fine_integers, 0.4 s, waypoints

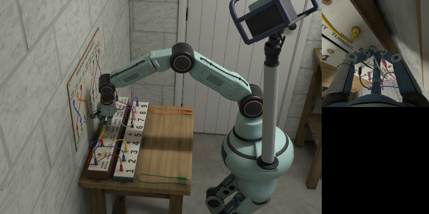R 631 0 91, 10 -18 -98, 42 -89 21, 3, tips 0 -14 148, 6 4 145, -3 7 146. Base. Camera 253 1468 1239, 7 -82 -57, -100 -9 2
63083,-7,9095,28677,6415,816,288,0,-1363,14768,592,378,14482,-318,698,14574,0,0,0

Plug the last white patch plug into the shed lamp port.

63086,-101,9164,28662,6461,820,1251,0,-1986,14634,1084,611,14479,-797,956,14562,8,-2,-1
